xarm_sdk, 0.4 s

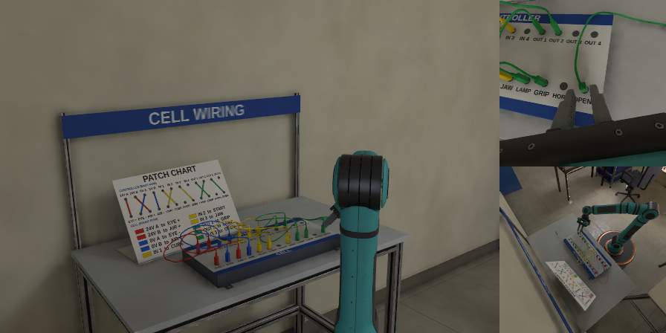R 457 -290 88, 60 21 -77, 32 -95 0, 23. Camera -681 878 694, 79 -57 -24, -59 -81 -2
arm.set_servo_cartesian([456.9, -289.7, 87.7, -179.9, -39.7, 18.8])
arm.set_gripper_position(176)

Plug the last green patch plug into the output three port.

arm.set_servo_cartesian([456.2, -304.9, 167.0, -181.2, -28.4, 40.5])
